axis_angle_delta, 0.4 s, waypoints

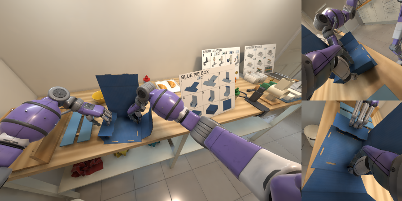R 526 -38 24, -13 -23 -97, 46 85 -26, 9, tips 16 43 123, 20 56 123, 4 80 124, -11 85 122. L 519 147 67, -2 -14 -99, 16 98 -14, 34, tips 15 -22 124, 21 -72 125, 4 -69 124, -12 -72 121. Base. Camera 149 -20 507, 73 -18 -66, -24 -97 0

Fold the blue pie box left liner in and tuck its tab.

right position: -0.1 -0.3 -0.7; rotation: -0.66 0.63 -0.41 0.5; gripper: 0.0; thumb: 0.5 1.9 -0.9; index: 0.0 -1.5 -0.7; middle: -0.1 0.7 0.2; ring: -0.3 0.0 -0.2
left position: -0.2 -0.6 -1.4; rotation: 0.97 -0.24 0.00 1.0; gripper: 2.4; thumb: 0.0 -0.5 0.0; index: 0.0 0.7 0.0; middle: 0.0 0.6 0.1; ring: 0.0 0.7 0.0
base: 0.0 0.0 0.0
